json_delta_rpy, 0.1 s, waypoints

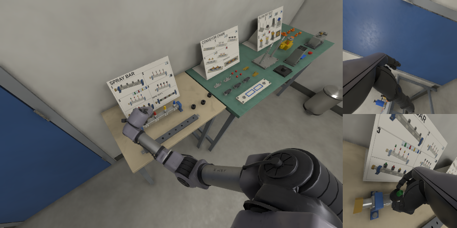R 596 -310 938, 0 -1 -100, 59 -81 1, 22, tips 15 21 125, 23 72 126, 5 43 74, -11 40 66, -27 38 59. L 503 376 929, 42 55 -72, -89 9 -45, 96, tips 15 12 123, 26 -105 124, 5 -106 125, -16 -106 122, -40 -102 103. Base. Head -53 56. Camera 203 -57 1655, 34 -44 -83, -80 -60 0

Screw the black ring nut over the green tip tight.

{"right": {"position": {"x": 0.2, "y": 0.2, "z": -0.2}, "rotation": {"roll": 0.0, "pitch": 0.0, "yaw": -0.2}, "grip": 0.13, "thumb": {"thumb_x": 0.0, "thumb_y": 7.6, "thumb_z": 0.0}, "index": {"index_x": -1.0, "index_y": -7.7, "index_z": 0.0}, "middle": {"middle_x": 0.0, "middle_y": -0.3, "middle_z": -1.1}, "ring": {"ring_x": -0.4, "ring_y": 0.2, "ring_z": -0.3}, "little": {"little_x": -0.3, "little_y": -0.1, "little_z": 0.1}}, "left": {"position": {"x": 0.0, "y": 0.1, "z": 0.0}}}
